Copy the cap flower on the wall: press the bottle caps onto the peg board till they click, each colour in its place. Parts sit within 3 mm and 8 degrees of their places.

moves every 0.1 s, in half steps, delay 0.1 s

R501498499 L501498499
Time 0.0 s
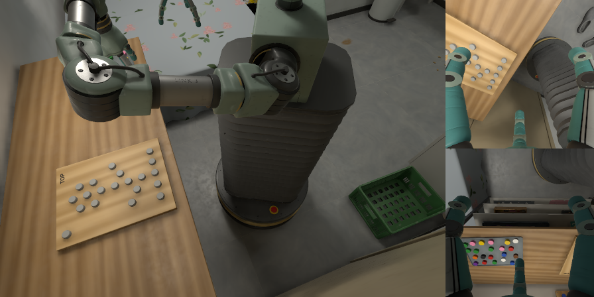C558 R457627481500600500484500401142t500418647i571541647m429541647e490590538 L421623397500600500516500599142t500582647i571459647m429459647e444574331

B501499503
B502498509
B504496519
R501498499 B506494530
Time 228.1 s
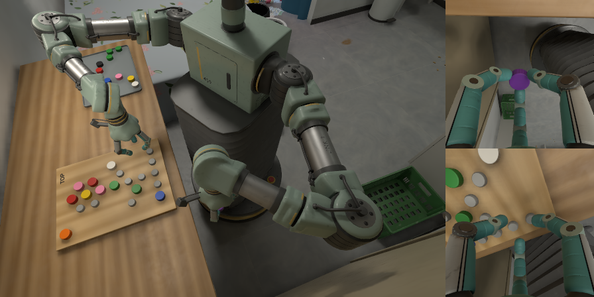C558 R418672367500600500559500581041t500471646i525514647m476514647e376600418 L490671312500600500422500563027t500521646i519489646m481489646e555616286

R436498631500486500500 L438504545
R435498632500484500500 L432506547
R435498635500484500500 L429506547
R436496634500484500500 L428506549500502500500
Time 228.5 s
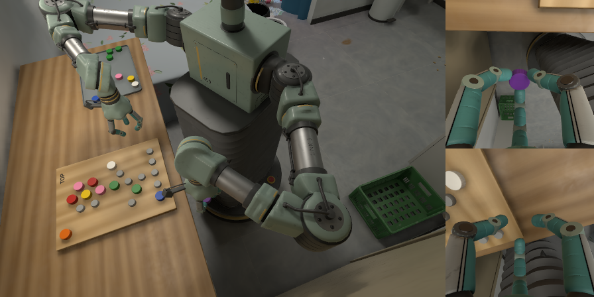C558 R407672388500600499552501585041t500471646i525514647m476514647e371600443 L479672319500600500422500563027t500521646i519489646m481489646e542618285

R438498635503484500500 L428506549
R438498635503484500500 L428506549
R441498635503484500500 L429506547
R442496637501484501500 L429506547
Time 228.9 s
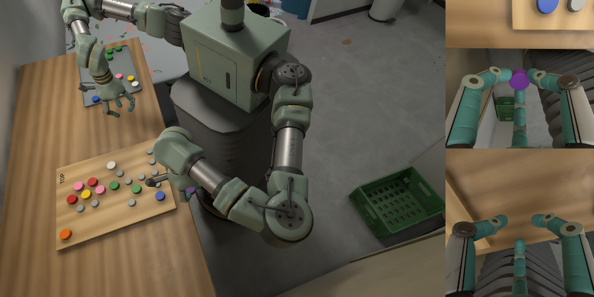C558 R395672412500600500543500590041t500471646i525514647m476514647e375606480 L466673327500600500423500564027t500521646i519489646m481489646e522619287

R445496637501484501500 L429506547
R445498637501484501500 L429508547
R446498636500484500500 L431508546
R446498636500484500500e594590606 L431508546
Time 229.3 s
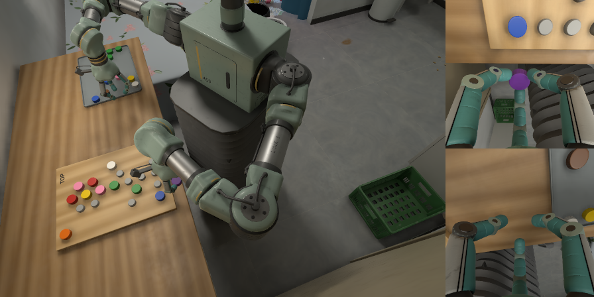C558 R386672435500600499535501594041t500471646i525514647m476514647e389619505 L454675335501600500423501564027t500521646i519489646m481489646e508620291

R446496636501484501500 L431508546e424518536
R448498637501484501500e592558578 L431508546500502503500e422516540
R449500638503484500500e587536566 L432508545
R450512637503484500500 L438510542
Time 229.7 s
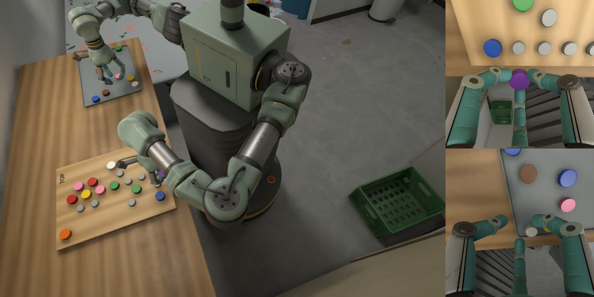C558 R377673457500600499526501596041t500471646i525514647m476514647e405631520 L442677343500600500423500564027t500521646i519489646m481489646e495622298

R455520627503486500500 L446506537
R466536598503486503500 L458504528
R478542564503490503500 L471504522
R489534532 L484502512
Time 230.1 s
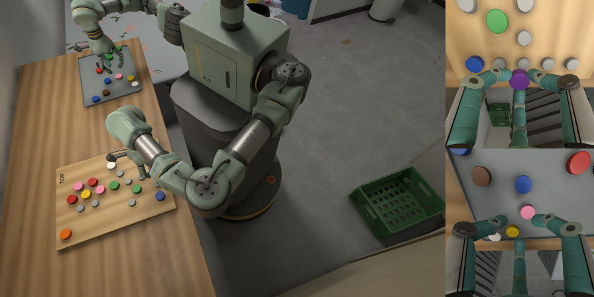C558 R371678475500600500519500598041t500471646i525514647m476514647e416632527 L434678348500600500423500564027t500521646i519489646m481489646e488623303

hold
hold
hold
hold
hold
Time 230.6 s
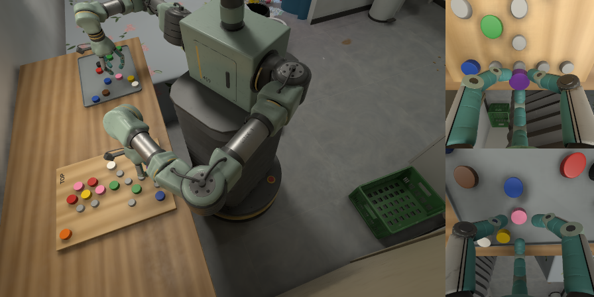C558 R370681476500600500518500598041t500471646i525514647m476514647e417633527 L433678349500600500423500564027t500521646i519489646m481489646e487623303

hold
R503496497 Lt500493497i493504497
L504496502
hold
R504496499
L503498500
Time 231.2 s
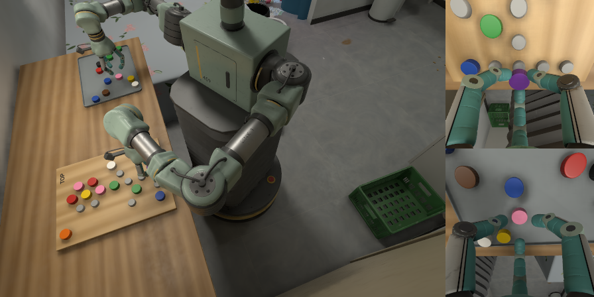C558 R370680476500600500518500598041t500471646i525514647m476514647e417633527 L433678349500600500423500564027t500521646i519489646m481489646e487623303

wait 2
L503514497
L503528497
L503540497
L501540499500500500500
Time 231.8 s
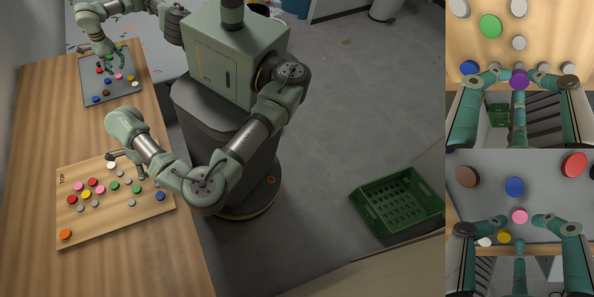C558 R370680476500600500518500598041t500471646i525514647m476514647e417633527 L433680349500600500423500564027t500521646i519489646m481489646e487624303

L503536500
L503528500
L503520500
L503512500
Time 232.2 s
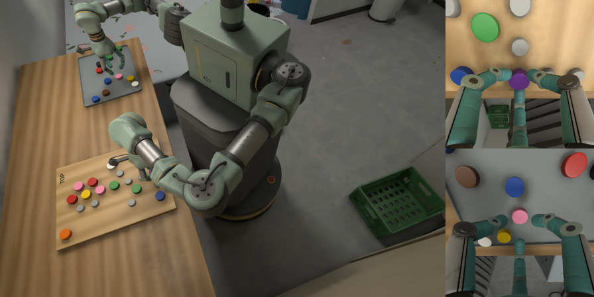C558 R370680476500600500518500598041t500471646i525514647m476514647e417633527 L433687348500600500423500564027t500521646i519489646m481489646e487629304

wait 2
L503500500t500493497i491505497m508505497
Lt500492497i490505496m509506496
Lt500491496i488506495m510506495
Lt500490496m511507495
L503502500t500481490i477513486m523513486
L503506500t500469480i463521470m536521471
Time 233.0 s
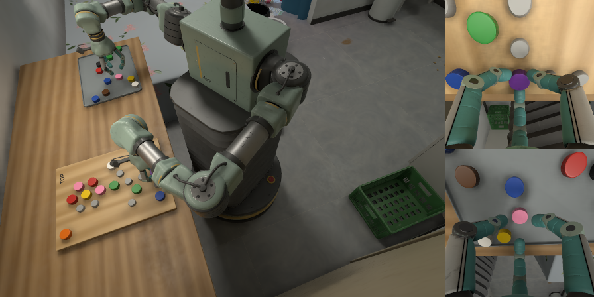C558 R370680476500600500518500598041t500471646i525514647m476514647e417633527 L433688348500600500423500564026t500520646i518489646m482489646e487629304

L503510500t500464473i458524460m541524461
L503514500i459524461
L503518500t500465475
L503524500i460524462
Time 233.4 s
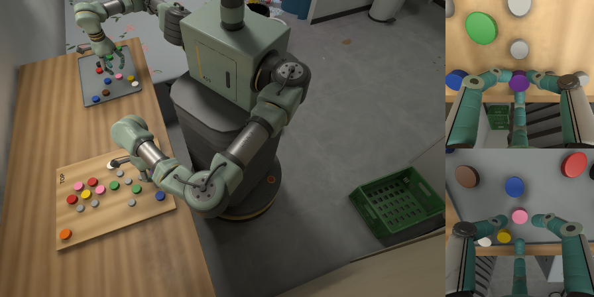C558 R370680476500600500518500598041t500471646i525514647m476514647e417633527 L433689348499600500423500564023t500518644i517489644m482490645e487630304

L503526500t500466476
hold
hold
hold
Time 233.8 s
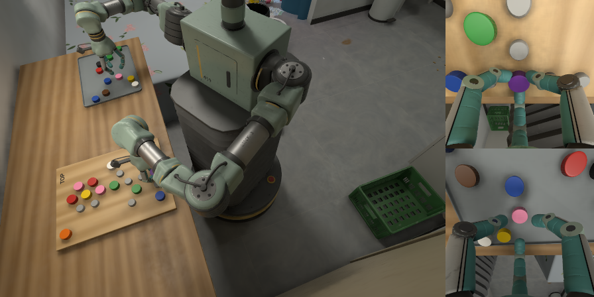C558 R370680476500600500518500598041t500471646i525514647m476514647e417633527 L433689349499600500423500564023t500518644i517489644m482490644e487630304

R500516500e503514500 L504516499t500481490i476515485m524514485
R501534501e504520499 L504510499t500501500i499500500m501500500
R501550501e508526500 L504504499t500501500i501500500m499500500
R503550500t500504500i496498500m504498500e508524500 L504502499t500502500i502499500m499499500
R503540500t500505500i495498500 L504498499t500503500i502498500m498499500
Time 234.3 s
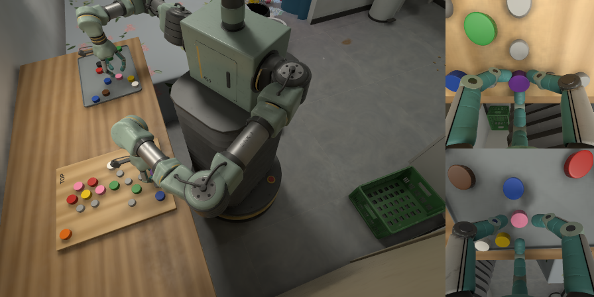C558 R370685476500600500518500598041t500471646i525514647m476514647e417635527 L433689349500600500423500564027t500520644i518488644m481489644e487630304

R504528502m504498500 L504490499t500508501i506496501m494497501
R504516502t500505500i495498500m504497500 L503474500t500511502i509496502m492495502
Rt500505500i496497500m504498500 L506452500t500510502
Rt500503499i495497498m505497498 L516426493t500505501e509460489
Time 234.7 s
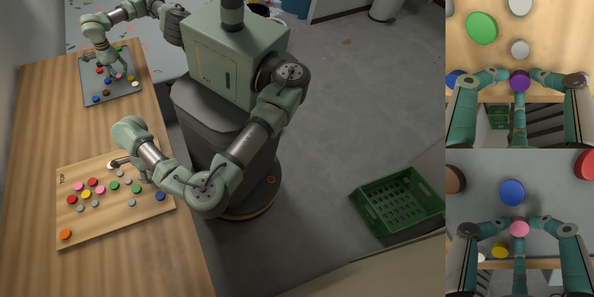C558 R370691476500600500518500598030t500477647i520512647m480511647e418638527 L433688348500600500423500564042t500529646i525485646m475486645e487628304

R503496500t500506497i491494495m509495495 L533408483i502499501m499499501
Rt500510495i486492493m514492493 L559410464
R503490500m512493494 L585424448
R503472500 L605448437
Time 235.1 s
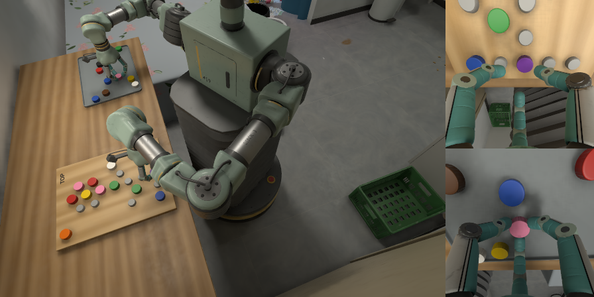C558 R370691476500600500518500598026t500478646i519510646m482510646e419637527 L437676346499600500423500564048t500532646i528484647m472484647e491622301

R504450493500498500500e486484497 L615464430
R504430466500496500500e465476486 L617476429
R504422434500494500500e440472471 L618482427
R505434397500492500500 L617484429
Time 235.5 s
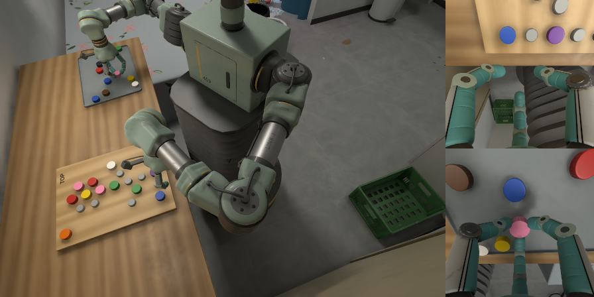C558 R370684474500600500517500599026t500479646i518510646m482510646e415634526 L456668334499600500423499564048t500532646i528484647m473484647e514616289

R507456373500490500500 L618486427
R507476359500488500500 L618484427
R509488355500486500500 L618484427
R510494353500486500500 L615484430
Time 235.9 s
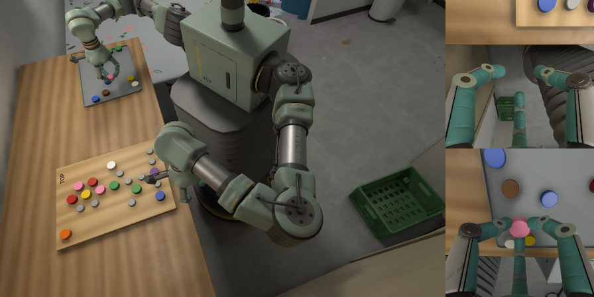C558 R371677453500600501511500599026t500479646i518510646m482510646e398627514 L475666321499600500423499564048t500532646i528484647m473484647e539614285

R510496353500486500500 L611484434
R510498353499486499500 L594486445
R509498352497486500500e417416362 L572490457
R509498352497486500500e428422356 L543494476
